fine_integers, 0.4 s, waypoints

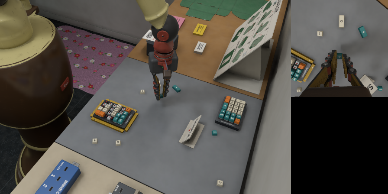R 582 44 63, 0 0 -100, 91 41 0, 14. Base. Camera 708 -622 779, -18 65 -74, 96 27 0
58225,4387,6346,-17056,-26377,-72,1440,0,0,0

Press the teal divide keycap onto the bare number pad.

54245,1132,7872,-24783,-19254,-31,1001,-9,-17,1
